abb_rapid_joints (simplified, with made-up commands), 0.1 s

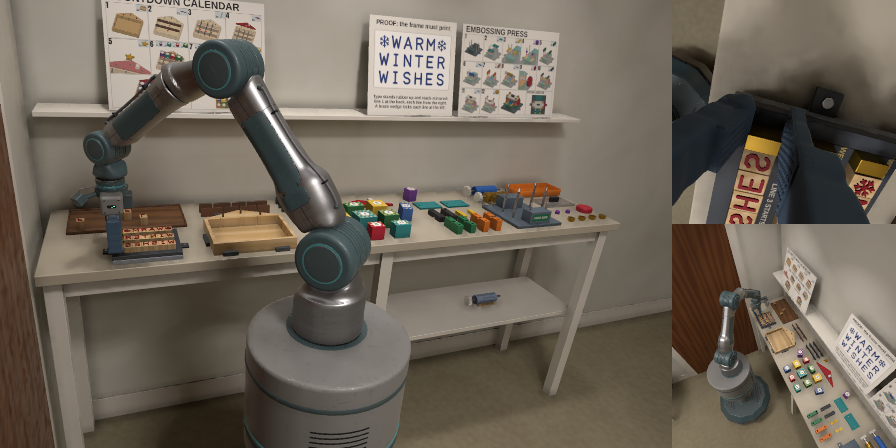R joints -57 32 98 -1 50 137, 340 478 35, 2 1 -100, 98 19 2, 23. Torso joints 39. Base. Camera -867 211 609, 90 -21 -38, -19 -98 9
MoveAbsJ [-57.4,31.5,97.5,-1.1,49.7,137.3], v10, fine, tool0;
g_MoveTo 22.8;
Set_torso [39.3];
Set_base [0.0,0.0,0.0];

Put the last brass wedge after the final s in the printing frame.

g_MoveTo 14.8;
